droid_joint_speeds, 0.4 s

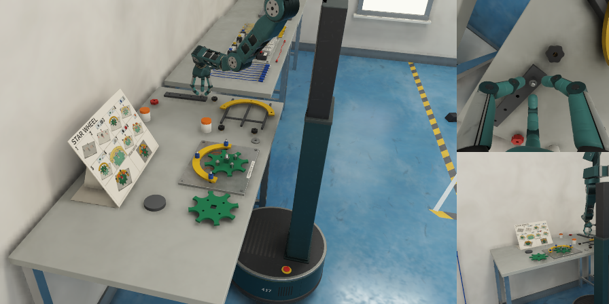R joints 31 31 56 -33 -63 -122, 492 -306 49, 0 0 -100, -18 98 0, 33, tips 0 -24 152, 23 13 153, -21 12 153. Torso joints 820. Base. Camera -112 1664 1053, 19 -81 -56, -97 -24 2

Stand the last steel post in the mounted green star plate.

[0.00, 0.05, -0.28, -0.07, 0.18, 0.15, 0.88, 0.000, 0.018, 0.000, -0.016, -0.010, 0.001, 0.016, -0.009, 0.002, 0.000, 0.000, 0.000, 0.000]
